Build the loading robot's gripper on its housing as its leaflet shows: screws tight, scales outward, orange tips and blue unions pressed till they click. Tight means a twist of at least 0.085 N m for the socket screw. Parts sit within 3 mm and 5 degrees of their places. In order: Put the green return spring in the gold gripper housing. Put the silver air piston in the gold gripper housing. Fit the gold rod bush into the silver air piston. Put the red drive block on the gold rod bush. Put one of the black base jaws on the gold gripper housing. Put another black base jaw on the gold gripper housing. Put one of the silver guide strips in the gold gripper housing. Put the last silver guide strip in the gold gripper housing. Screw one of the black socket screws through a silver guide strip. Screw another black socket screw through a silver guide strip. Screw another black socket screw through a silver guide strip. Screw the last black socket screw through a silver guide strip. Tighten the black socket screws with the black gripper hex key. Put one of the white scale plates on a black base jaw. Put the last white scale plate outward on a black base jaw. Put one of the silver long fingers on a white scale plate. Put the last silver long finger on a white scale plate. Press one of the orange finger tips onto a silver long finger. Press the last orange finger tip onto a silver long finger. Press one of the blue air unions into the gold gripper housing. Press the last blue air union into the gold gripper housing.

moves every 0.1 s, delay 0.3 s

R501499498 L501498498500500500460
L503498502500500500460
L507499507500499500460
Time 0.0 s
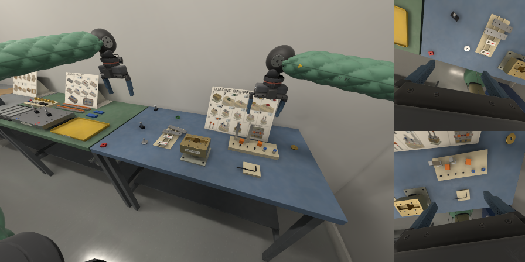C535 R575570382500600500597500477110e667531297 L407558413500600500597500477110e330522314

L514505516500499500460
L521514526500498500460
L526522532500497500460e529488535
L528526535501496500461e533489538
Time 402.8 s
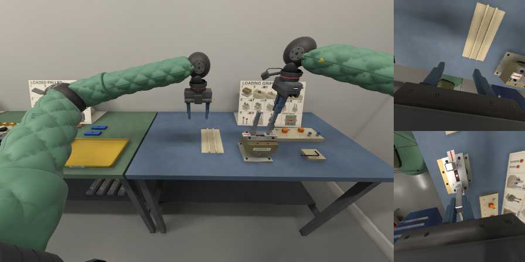C535 R586565378500600500503500600013e672533289 L502576384500600500600500500068e380545366

R499503499
R499504499500500500500
R499504499
hold
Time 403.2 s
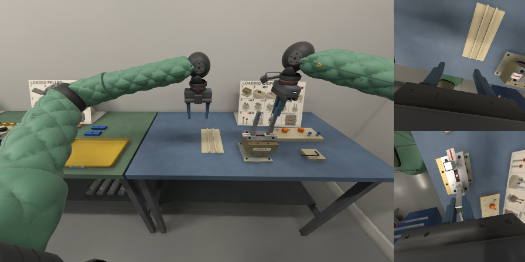C535 R587568378501600500503500600013e673534288 L502576384500600500600500500068e380545366

hold
R500502499e498501504
R500501499e498500503
hold
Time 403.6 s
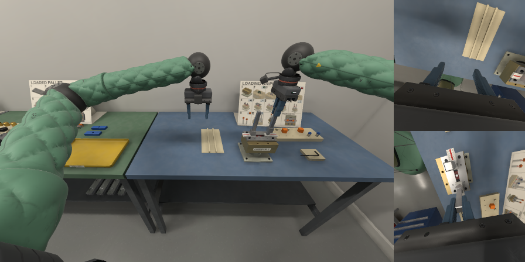C535 R587568378501600500503500600013e673535289 L502576384500600500600500500068e380545366

R499500500
R498500500
hold
R498500498
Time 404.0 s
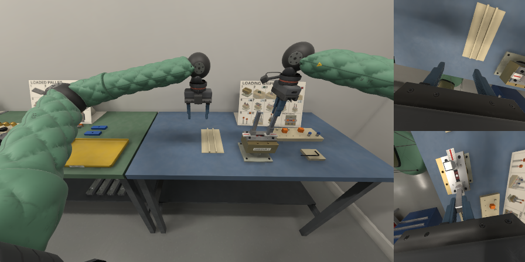C535 R587568378501600500503500600013e673534288 L502576384500600500600500500068e380545366

R498500497
R499500497
R501500498
R501499499
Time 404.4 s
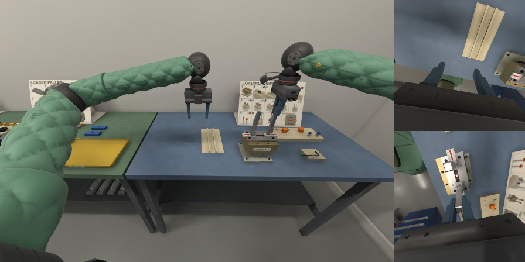C535 R586568378501600500503500600013e673533289 L502576384500600500600500500068e380545366

R501499500
R500500500
R499501499
hold
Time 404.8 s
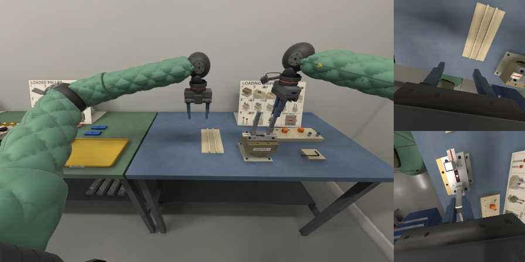C535 R587568377500600500503500600013e673534288 L502576384500600500600500500068e380545366

hold
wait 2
R500505499
R500511499
R500508499
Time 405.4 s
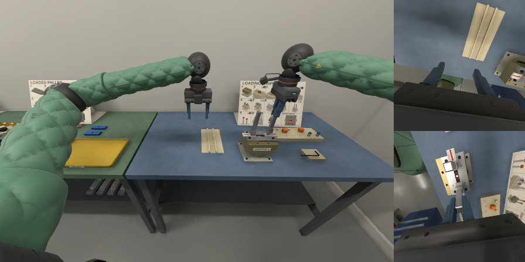C535 R586569377500600500503500600013e673534288 L502576384500600500600500500068e380545366

hold
hold
R499499499500500499515
hold
